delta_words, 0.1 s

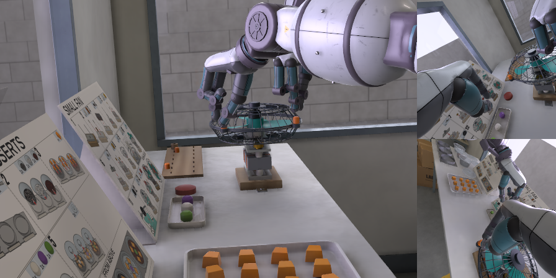R 188 184 1260, 0 100 0, -67 0 -74, 0, tips 21 46 153, 25 67 156, 9 55 92. L 13 180 1120, -22 94 27, 59 35 -73, 0, tips 21 -44 153, 24 -72 155, 8 -54 93. Base. Camera 386, -1 20 98, 100 5 0

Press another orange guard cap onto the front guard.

R down 5t500504500i500498499m500500500 L right 0t500500500 B500500500
